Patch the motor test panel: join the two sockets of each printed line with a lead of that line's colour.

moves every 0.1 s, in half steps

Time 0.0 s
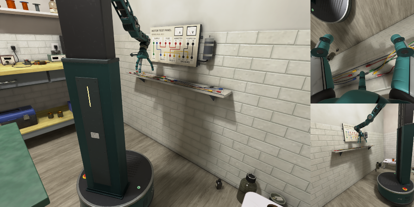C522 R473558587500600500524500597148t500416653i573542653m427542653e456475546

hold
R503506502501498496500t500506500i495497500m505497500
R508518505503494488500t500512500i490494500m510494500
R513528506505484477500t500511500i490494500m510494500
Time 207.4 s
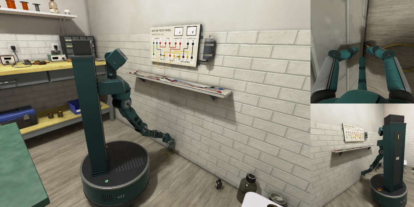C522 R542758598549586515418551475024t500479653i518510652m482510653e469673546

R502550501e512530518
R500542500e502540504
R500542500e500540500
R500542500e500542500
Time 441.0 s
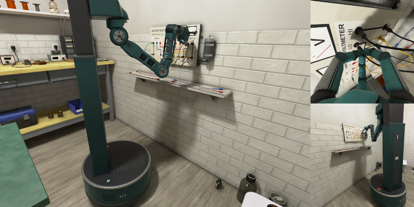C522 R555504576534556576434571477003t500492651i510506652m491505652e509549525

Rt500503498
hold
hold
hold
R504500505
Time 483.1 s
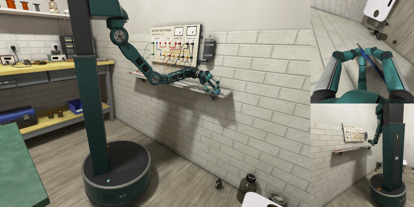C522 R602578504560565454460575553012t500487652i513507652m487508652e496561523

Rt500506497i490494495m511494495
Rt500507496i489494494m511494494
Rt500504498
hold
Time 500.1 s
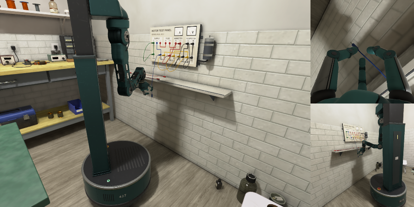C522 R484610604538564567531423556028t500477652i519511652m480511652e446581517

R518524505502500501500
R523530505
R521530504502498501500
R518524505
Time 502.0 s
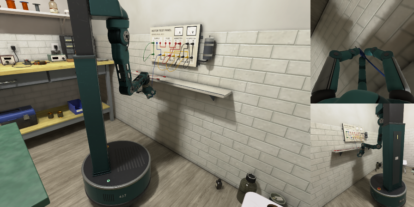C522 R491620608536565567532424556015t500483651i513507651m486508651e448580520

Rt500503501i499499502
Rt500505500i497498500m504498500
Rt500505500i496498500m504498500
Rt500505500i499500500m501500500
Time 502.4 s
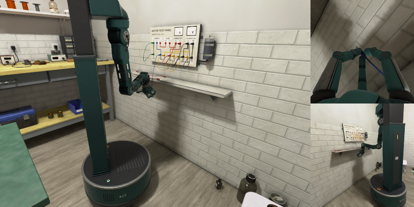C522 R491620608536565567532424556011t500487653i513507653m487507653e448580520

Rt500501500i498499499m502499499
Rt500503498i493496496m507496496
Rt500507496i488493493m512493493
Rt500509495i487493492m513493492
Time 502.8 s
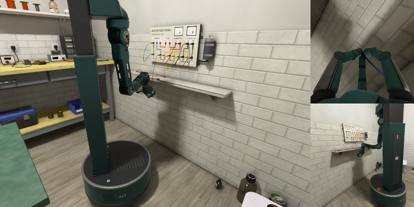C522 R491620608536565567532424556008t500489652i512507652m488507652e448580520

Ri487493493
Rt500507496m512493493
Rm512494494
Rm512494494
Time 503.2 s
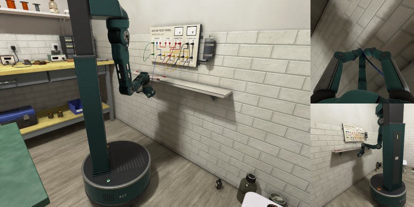C522 R491620608536565567532424556007t500491651i511507652m489507652e448580520

Rt500506497i487493493m512494494
R500498500
R495496497500502500500m513494493
R490490493503504499500
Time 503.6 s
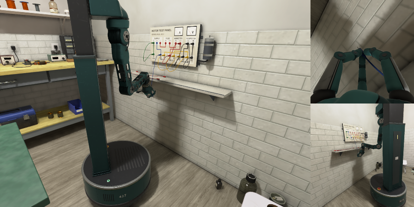C522 R491620608536565567532424556007t500491651i511507652m488507652e448580520

R482474491507512500500i487493492m513494493
R476452489513522502500i486494492m513494493
R471426490524536504500i486494492m513494493
R469406492532546506500i487494493m513494493
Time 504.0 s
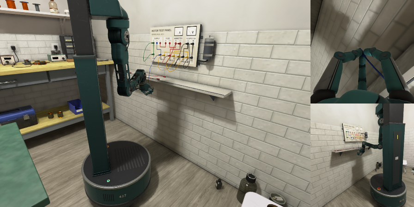C522 R486610606547558566541419542007t500491651i511506652m488507652e445581515

R470390495539554509500i487494493m513494493
R471384493543558511500i486494493m513495493
R474382495545558515500i486494493m513495493
R478380500548558517500i486494492m513495493
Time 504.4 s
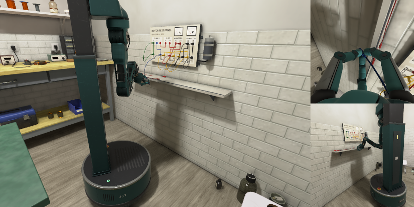C522 R480585604569544558556417496007t500491651i511507652m489507652e444581515

R483384503553556518500i486494492m513495493
R488386507553556518500i486494492m513495493
R492388509553556521500i487495493m513495493
R496388509555554522500i486495493m513495493
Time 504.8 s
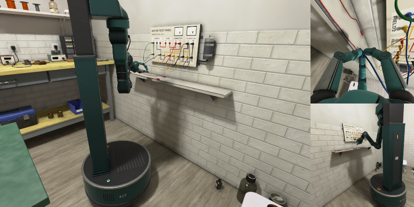C522 R478563605582536543556434450007t500491651i511506652m489507652e442579529

R499388509556552520500i486495492m514495493
R501388506558552521500t500505497i486495492m514496493
R502392504558548524500i486495492m513496493
R507394507561542528500i486495492m513496493
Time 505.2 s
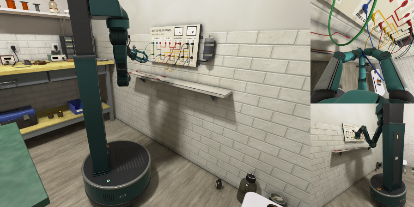C522 R478536606590538523533478408007t500491651i511506652m489507652e437571549

R512398518562538529500i486495493m513496494
R516402530564536530500i486495493m513496494
R520408549564530530500i486495493m513496494
R525416564562526529500i485495492m514496493
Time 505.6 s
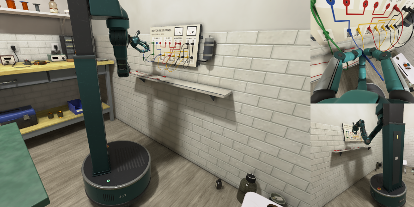C522 R481515612585548520507528404007t500491651i511506652m488507652e435557569

R528430578558520528500i485495492m514496493
R529446583555516526500t500505498i485495492m514496493
R532468576542510520500i485495492m514496493
R532488561529506514500i485495492m514496493
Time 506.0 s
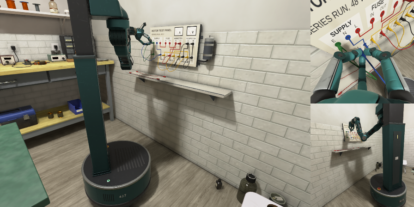C522 R487503629578555529486561422007t500490651i511506652m488507652e440545579

R526502541516502508500i485495492m514496493
R519508522508500503500i485495492m514496493
R509506508t500507496i488493493
R503504502
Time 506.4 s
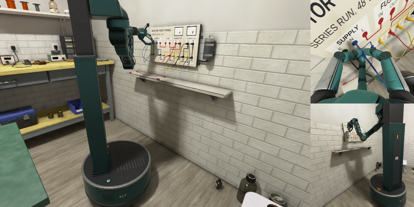C522 R491504635577556532483566427007t500491651i511506652m488507652e444545579

hold
hold
hold
hold
R506498502502500501500
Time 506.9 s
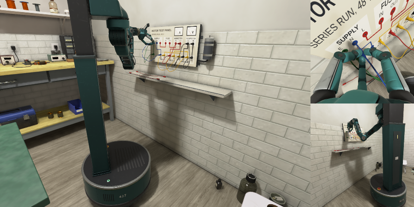C522 R492504635577556532483566427007t500491651i511507652m488507652e444545579

R511496505
R512498508
R507500507
R504500505
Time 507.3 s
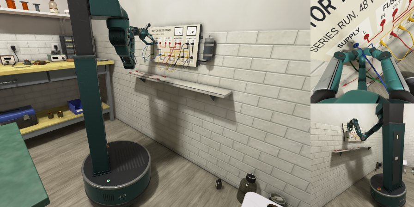C522 R494504637576556533483566427007t500491651i511507652m488507652e446545579

R505500503
hold
hold
R500500500
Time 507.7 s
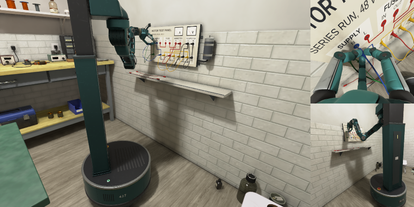C522 R494504637576556533483566427007t500491651i511507652m488507652e446544579

hold
hold
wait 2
R496500495
R491500492
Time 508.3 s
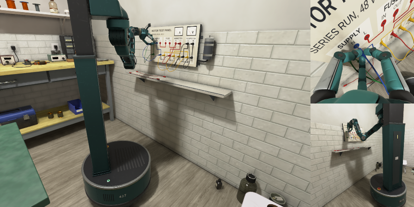C522 R494504637576556533483566427007t500491651i511507652m488507652e446545579

R492498495
R497496501
R502496504
R504498505
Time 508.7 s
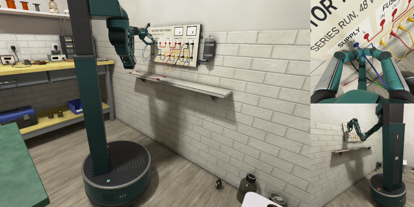C522 R493504636576556533483566427007t500491651i511507652m488507652e445544579

R504500505
R505500503
hold
R502500501
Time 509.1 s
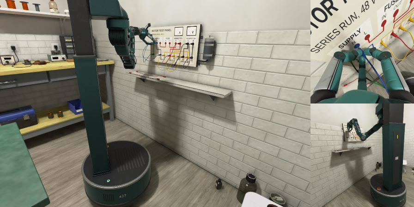C522 R494504637576556533483566427007t500491651i511507652m488507652e446544580

hold
hold
hold
R508502505
R512502510
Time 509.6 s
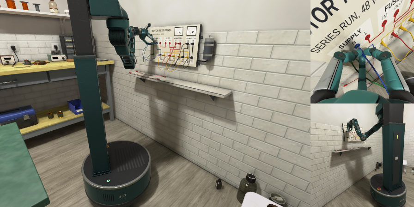C522 R494504638576556533483566427006t500492651i511507652m489507652e446544580

R512502510
hold
hold
hold
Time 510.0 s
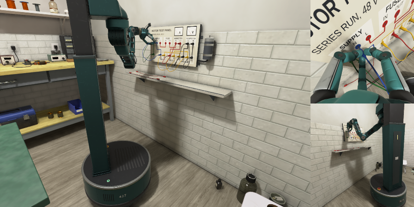C522 R494503638576556533483566427006t500492650i511507652m489506651e447544580

hold
hold
R515506510
R518506512
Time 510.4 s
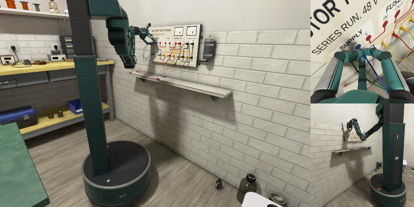C522 R495504638576556533483566427004t500494649i511507652m489506651e447544580

Rm512493494
hold
hold
hold
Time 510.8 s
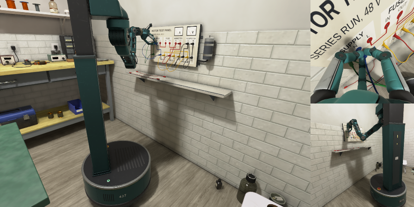C522 R497504639576556533483566427003t500496648i511507652m489507652e448543580

hold
hold
hold
Rt500501500i488493494
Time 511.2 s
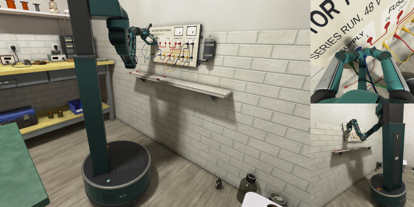C522 R497504640576556533483566427003t500496648i511507652m489507652e448544580

R501498498t500497501i493496496m507496496
R500496500t500490503i500500499m500500499
R499496502t500487503i504502500m496502500
R496494502t500490503m496502501
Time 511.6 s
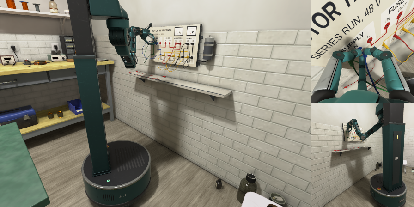C522 R497504640576556533483566427012t500487651i513508652m487507652e448543580

R494494498501498498500i503502501m496502501
R488500490502498497500
R484508485504498498500i501500500m499501500
R490510486504498498500
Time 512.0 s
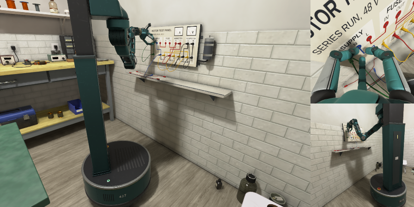C522 R494504638577554535485568428020t500482653i516509653m484509653e446545579

R498510492502498497500m501500500
R502508497
hold
hold
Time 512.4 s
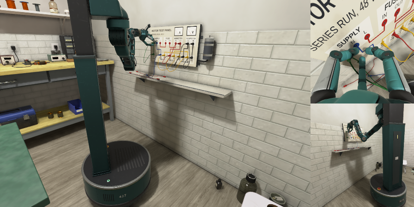C522 R494505637577553536486569429019t500482653i516509652m485509653e446547577

Rt500504500i498499500m503499500
Rt500506500i496498500m505497500
Rt500506500
Rt500506500i496498500m505497500
